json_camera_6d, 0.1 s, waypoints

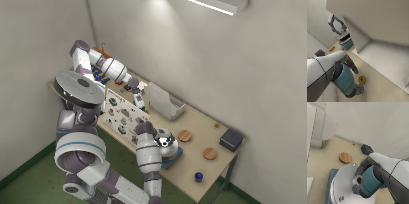R 71 271 1814, 9 69 72, 96 -26 13, 32, tips 22 33 153, 31 83 154, 5 88 154. L -105 85 2129, 4 69 72, -49 -62 62, 25, tips 21 -26 153, 22 -89 155, 9 -54 93. Base. Camera 2440, -4 -69 -72
{"right": {"position": [0.071, 0.271, 1.814], "rotation": [-0.276, -0.674, 0.686, 0.957, -0.257, 0.132], "gripper": 0.032, "thumb": [0.022, 0.033, 0.153], "index": [0.031, 0.083, 0.154], "middle": [0.005, 0.088, 0.154]}, "left": {"position": [-0.105, 0.085, 2.129], "rotation": [-0.873, 0.376, -0.309, -0.485, -0.620, 0.617], "gripper": 0.025, "thumb": [0.021, -0.026, 0.153], "index": [0.022, -0.089, 0.155], "middle": [0.009, -0.054, 0.093]}, "base": [0.000, 0.000, 0.000]}

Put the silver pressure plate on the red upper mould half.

{"right": {"position": [0.071, 0.273, 1.815], "rotation": [-0.273, -0.677, 0.683, 0.959, -0.250, 0.136], "gripper": 0.018, "thumb": [0.023, 0.059, 0.145], "index": [0.030, 0.066, 0.149], "middle": [0.006, 0.078, 0.151]}, "left": {"position": [-0.105, 0.085, 2.128], "rotation": [-0.873, 0.376, -0.310, -0.485, -0.620, 0.617], "gripper": 0.025, "thumb": [0.021, -0.027, 0.153], "index": [0.022, -0.089, 0.155], "middle": [0.009, -0.054, 0.093]}, "base": [0.000, 0.000, 0.000]}
